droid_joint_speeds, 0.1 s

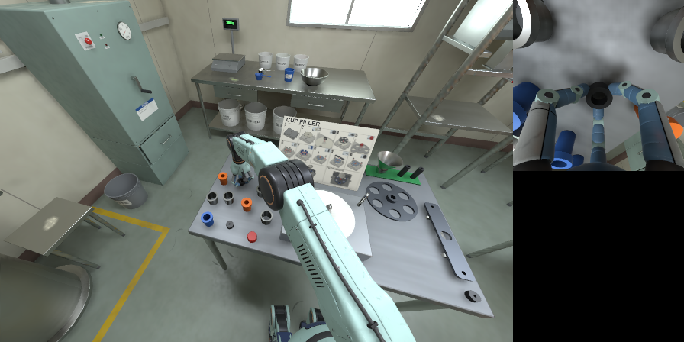R joints -28 64 44 -5 64 -53, 583 330 20, 0 0 -100, 12 99 0, 32, tips 0 -23 145, 21 13 146, -21 12 145. Torso joints 260. Base. Camera 52 216 706, 66 5 -75, 7 -100 0

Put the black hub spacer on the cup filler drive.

[0.04, -0.49, 0.70, 0.00, -0.22, -0.02, 0.87, 0.000, 0.000, 0.000, 0.000, 0.000, 0.000, 0.000, 0.000, 0.000, 0.000, 0.000, 0.000, 0.00]
